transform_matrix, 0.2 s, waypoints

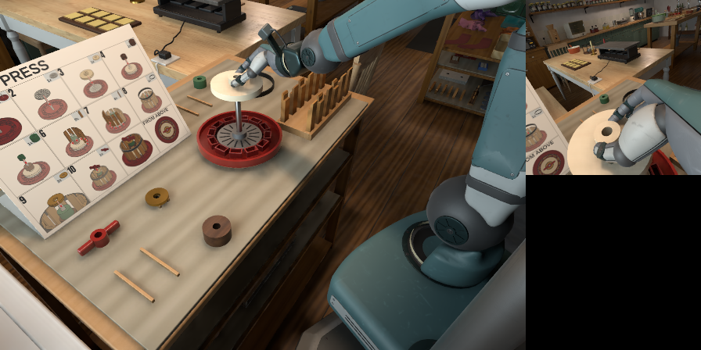R 575 110 200, 49 62 -62, 78 -62 0, 19, tips 15 23 124, 15 69 125, 6 45 63. Base. Camera -62 453 572, 61 -40 -68, -54 -84 0
matrix: 0.381 0.785 0.488 0.575 0.484 -0.620 0.618 0.110 0.788 0.000 -0.616 0.200; gripper: 0.019; thumb: 0.015 0.023 0.124; index: 0.015 0.069 0.125; middle: 0.006 0.045 0.063
base: 0.000 0.000 0.000

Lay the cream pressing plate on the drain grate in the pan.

matrix: 0.381 0.785 0.488 0.576 0.484 -0.620 0.618 0.110 0.788 0.000 -0.616 0.199; gripper: 0.003; thumb: 0.016 0.033 0.122; index: 0.016 0.059 0.123
